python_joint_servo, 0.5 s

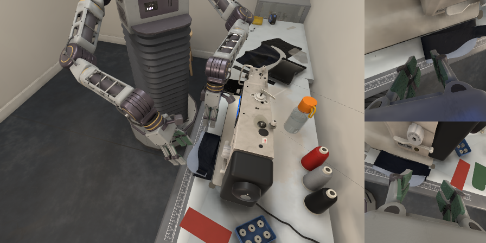R joints 55 35 -46 69 71 -66 -27, 785 -235 892, 42 41 -81, 71 -71 1, 70. L joints 67 12 -73 69 60 -79 99, 678 -42 841, 20 -14 -97, 68 -70 24, 36. Torso joints 319. Camera 1103 -406 1490, -56 30 -77, 47 88 0
right.servo_j([0.967, 0.617, -0.802, 1.211, 1.234, -1.149, -0.470])
right.gripper.move(0.070)
left.servo_j([1.170, 0.204, -1.277, 1.210, 1.051, -1.376, 1.721])
left.gripper.move(0.036)
torso.move(0.319)

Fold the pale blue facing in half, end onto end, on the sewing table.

right.servo_j([0.920, 0.739, -0.753, 1.364, 1.282, -1.201, -0.433])
right.gripper.move(0.080)
left.servo_j([1.169, 0.366, -1.216, 1.561, 1.083, -1.534, 1.862])
left.gripper.move(0.080)
